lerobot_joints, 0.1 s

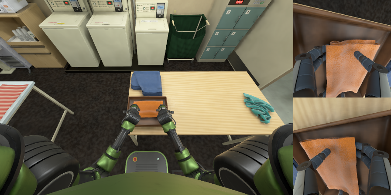R joints -23 -15 113 -28 -50 -144, 474 -118 838, 23 0 -97, -97 8 -23, 58, tips 0 -39 146, 12 37 147, -12 37 147. L joints -27 -13 111 -31 -53 -140, 477 89 838, 23 0 -97, 97 6 23, 59, tips 0 39 146, 12 -37 146, -12 -38 147. Torso joints 663. Base. Head 0 57. Camera 121 0 1656, 53 0 -85, 0 -100 0
{"right_j1.pos": -22.5, "right_j2.pos": -15.1, "right_j3.pos": 112.8, "right_j4.pos": -27.7, "right_j5.pos": -50.3, "right_j6.pos": -143.9, "right_grip.pos": 46, "right_thumb_x.pos": 0.0, "right_thumb_y.pos": -38.6, "right_thumb_z.pos": 145.7, "right_index_x.pos": 11.5, "right_index_y.pos": 37.2, "right_index_z.pos": 146.7, "right_middle_x.pos": -11.5, "right_middle_y.pos": 36.7, "right_middle_z.pos": 146.6, "left_j1.pos": -27.2, "left_j2.pos": -12.9, "left_j3.pos": 111.0, "left_j4.pos": -30.6, "left_j5.pos": -52.5, "left_j6.pos": -140.2, "left_grip.pos": 47, "left_thumb_x.pos": 0.0, "left_thumb_y.pos": 39.0, "left_thumb_z.pos": 145.7, "left_index_x.pos": 11.5, "left_index_y.pos": -37.0, "left_index_z.pos": 146.4, "left_middle_x.pos": -11.5, "left_middle_y.pos": -37.5, "left_middle_z.pos": 146.6, "t1.pos": 663.2, "forward.pos": 0.0, "left.pos": 0.0, "turn_left.pos": 0.0, "pan.pos": -0.1, "tilt.pos": 57.2}

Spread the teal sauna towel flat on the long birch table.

{"right_j1.pos": -21.9, "right_j2.pos": -14.0, "right_j3.pos": 112.8, "right_j4.pos": -25.0, "right_j5.pos": -53.2, "right_j6.pos": -146.5, "right_grip.pos": 46, "right_thumb_x.pos": 0.0, "right_thumb_y.pos": -38.2, "right_thumb_z.pos": 146.0, "right_index_x.pos": 11.5, "right_index_y.pos": 37.8, "right_index_z.pos": 146.9, "right_middle_x.pos": -11.5, "right_middle_y.pos": 37.3, "right_middle_z.pos": 146.8, "left_j1.pos": -26.5, "left_j2.pos": -11.8, "left_j3.pos": 111.0, "left_j4.pos": -27.8, "left_j5.pos": -55.2, "left_j6.pos": -142.8, "left_grip.pos": 46, "left_thumb_x.pos": 0.0, "left_thumb_y.pos": 37.8, "left_thumb_z.pos": 145.2, "left_index_x.pos": 11.5, "left_index_y.pos": -36.9, "left_index_z.pos": 146.4, "left_middle_x.pos": -11.5, "left_middle_y.pos": -36.5, "left_middle_z.pos": 146.6, "t1.pos": 663.2, "forward.pos": 0.1, "left.pos": -0.2, "turn_left.pos": 0.0, "pan.pos": -0.1, "tilt.pos": 57.2}
